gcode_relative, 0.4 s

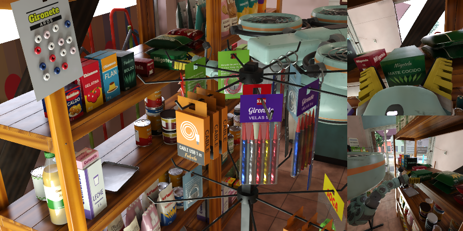R 456 -404 419, 71 -68 17, -69 -72 -2, 87. Camera 889 1190 898, -22 -89 -40, -96 26 -5

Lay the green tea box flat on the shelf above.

G91 G1 X29.0 Y-25.8 Z1.7 A5.4 B6.2 C0.6 S86.9
